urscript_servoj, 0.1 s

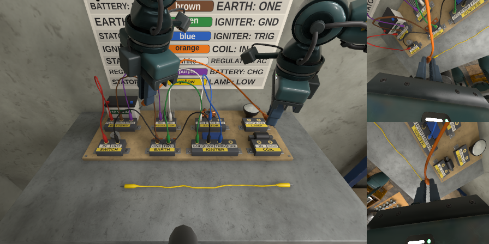R joints 126 48 -112 112 -74 85 -10, 431 -207 214, 13 -5 -99, 93 -34 14, 10. L joints 128 21 -104 101 -71 93 25, 431 78 272, 23 20 -95, -72 -62 -30, 10. Torso joints 351. Base. Head 0 40. Camera 114 0 468, 76 0 -64, 0 -100 0
servoj([2.1919, 0.8312, -1.9476, 1.9605, -1.2961, 1.4921, -0.1761]) # right
rq_move(232) # right
servoj([2.2343, 0.3592, -1.8126, 1.7584, -1.2371, 1.6216, 0.4383]) # left
rq_move(232) # left
set_torso([0.351])
set_base([0.000, 0.000, 0.0000])
set_head([-0.0009, 0.7007])

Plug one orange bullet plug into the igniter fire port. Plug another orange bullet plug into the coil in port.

servoj([2.1698, 0.9198, -1.9281, 1.9248, -1.3002, 1.4212, -0.2227]) # right
rq_move(255) # right
servoj([2.2200, 0.2455, -1.7890, 1.6641, -1.2782, 1.5338, 0.5846]) # left
rq_move(255) # left
set_base([0.000, 0.000, -0.0004])
